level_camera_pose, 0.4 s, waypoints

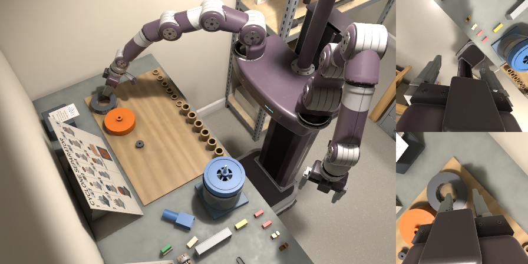R -405 1238 1093, -47 88 2, 5 1 100, 48. L 383 992 465, 0 100 -1, -90 0 44, 94. Base. Camera 1313, 1 82 57, 100 -1 0
R399809523453588502505501600048 L596748366500600499410500544094 B500500500

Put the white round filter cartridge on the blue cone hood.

R395817523453588502505501600048
